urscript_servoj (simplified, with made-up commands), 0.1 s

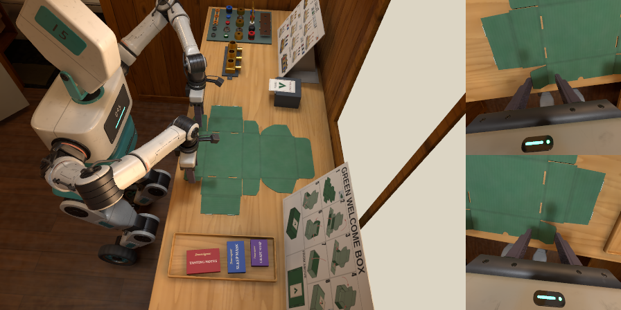R joints 130 29 -119 107 -57 72 60, 410 -103 65, 0 5 -100, 7 -100 -5, 62. L joints 129 41 -116 115 -62 77 69, 390 156 66, 0 -6 -100, 8 -100 6, 62. Torso joints 246. Base. Camera 595 -702 1029, -4 58 -81, 99 11 2
right: servoj([2.2616, 0.4996, -2.0768, 1.8636, -0.9914, 1.2566, 1.0547])
right: rq_move(131)
left: servoj([2.2508, 0.7165, -2.0327, 2.0026, -1.0835, 1.3400, 1.1959])
left: rq_move(131)
set_torso([0.246])
set_base([0.000, 0.000, 0.0000])

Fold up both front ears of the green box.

right: servoj([2.2368, 0.5070, -2.0251, 1.8390, -0.9453, 1.2168, 1.0392])
right: rq_move(145)
left: servoj([2.2447, 0.7188, -2.0002, 1.9863, -1.0376, 1.2791, 1.1857])
left: rq_move(146)
set_base([0.000, 0.000, 0.0001])
